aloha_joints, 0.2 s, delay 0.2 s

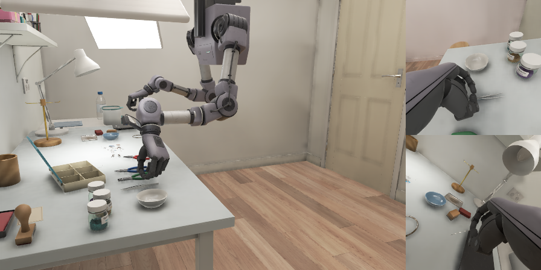R joints -22 11 132 4 -58 9, 400 -300 854, 26 0 -97, 97 0 26, 0, tips 16 40 108, 21 50 109, 5 45 64, -12 42 57, -28 39 52. L joints 12 21 79 -12 -86 120, 479 537 770, 38 2 -93, 41 -90 15, 0, tips 16 -39 108, 21 -53 109, 5 -43 73, -11 -40 64, -27 -38 58. Torso joints 515. Base. Camera 605 1420 1108, -33 -92 -23, -94 34 0
[0.201, 0.374, 1.376, -0.215, -1.498, 2.092, 0.00, 0.016, -0.039, 0.108, 0.021, -0.053, 0.109, 0.005, -0.043, 0.073, -0.011, -0.040, 0.064, -0.027, -0.038, 0.058, -0.377, 0.188, 2.304, 0.061, -1.015, 0.150, 0.00, 0.016, 0.040, 0.108, 0.021, 0.050, 0.109, 0.005, 0.045, 0.064, -0.012, 0.042, 0.057, -0.028, 0.039, 0.052, 0.515, 0.000, 0.000, 0.000]

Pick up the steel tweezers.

[0.228, 0.351, 1.309, -0.244, -1.495, 2.156, 0.03, 0.016, -0.033, 0.108, 0.023, -0.060, 0.110, 0.005, -0.043, 0.074, -0.011, -0.040, 0.066, -0.027, -0.038, 0.059, -0.377, 0.188, 2.304, 0.061, -1.015, 0.150, 0.00, 0.016, 0.043, 0.107, 0.021, 0.047, 0.107, 0.005, 0.044, 0.065, -0.011, 0.042, 0.058, -0.027, 0.038, 0.053, 0.515, 0.000, 0.000, 0.000]
